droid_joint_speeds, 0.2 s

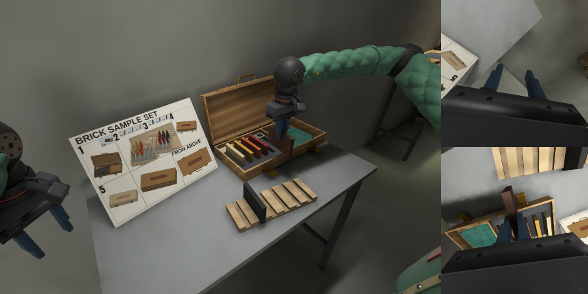R joints 112 46 -93 122 -71 92 -91, 611 -129 180, 0 0 -100, 22 97 0, 14. L joints 89 75 -64 107 97 -114 62, 651 532 213, 0 0 -100, -46 89 0, 48. Torso joints 460. Camera 242 434 577, 65 -52 -56, -65 -76 -5

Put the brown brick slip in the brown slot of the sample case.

[-0.09, 0.08, -0.04, -0.37, -0.14, 0.10, -0.60, 1.00, 0.00, 0.00, 0.00, 0.00, 0.00, 0.00, 0.00, 0.56, -0.002]
